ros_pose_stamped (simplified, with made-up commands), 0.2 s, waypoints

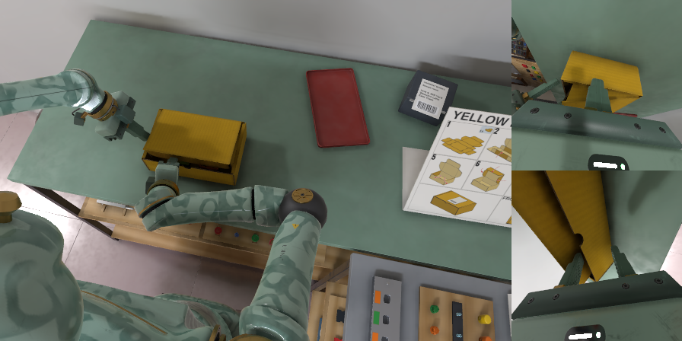R 456 48 66, 67 22 -71, -72 0 -69, 52. L 534 143 85, 1 -49 -87, 100 3 0, 0. Base. Camera 141 -232 903, 40 8 -92, 20 -98 0
right_pose: {position: {x: 0.4556, y: 0.0475, z: 0.0656}, orientation: {x: -0.681, y: 0.623, z: -0.189, w: 0.334}}
right_gripper: {position: 0.0517}
left_pose: {position: {x: 0.5336, y: 0.1428, z: 0.0847}, orientation: {x: 0.675, y: 0.693, z: -0.176, w: 0.181}}
left_gripper: {position: 0.0000}
base: {forward: 0.0000, left: 0.0000, turn_left: 0.000}

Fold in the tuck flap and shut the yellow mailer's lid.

right_pose: {position: {x: 0.4536, y: 0.0449, z: 0.0802}, orientation: {x: -0.682, y: 0.623, z: -0.189, w: 0.333}}
right_gripper: {position: 0.0520}
left_pose: {position: {x: 0.5328, y: 0.1431, z: 0.0764}, orientation: {x: 0.676, y: 0.694, z: -0.174, w: 0.174}}
base: {forward: 0.0000, left: 0.0001, turn_left: 0.000}
